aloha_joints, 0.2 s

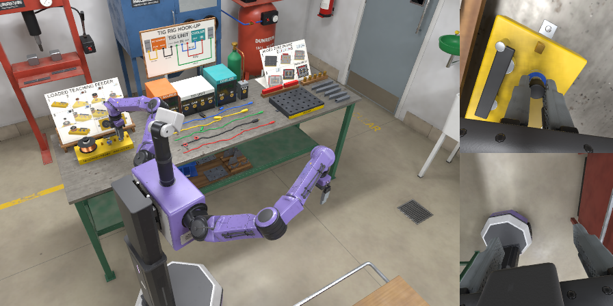R joints 143 53 52 75 69 132 147, 517 -402 1123, 0 0 -100, 0 -100 0, 94. L joints 127 32 -92 90 84 -86 93, 120 725 935, 0 1 -100, 12 -99 -1, 20. Torso joints 674. Base. Camera -372 -952 2197, 47 59 -65, 79 -62 0
[2.215, 0.566, -1.609, 1.579, 1.457, -1.502, 1.624, 0.21, 2.503, 0.918, 0.903, 1.312, 1.197, 2.304, 2.569, 1.00, 0.674, 0.000, 0.000, 0.000]

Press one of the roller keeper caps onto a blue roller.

[2.203, 0.575, -1.590, 1.583, 1.461, -1.480, 1.611, 0.00, 2.502, 0.918, 0.903, 1.312, 1.197, 2.304, 2.569, 1.00, 0.674, 0.000, 0.000, -0.001]
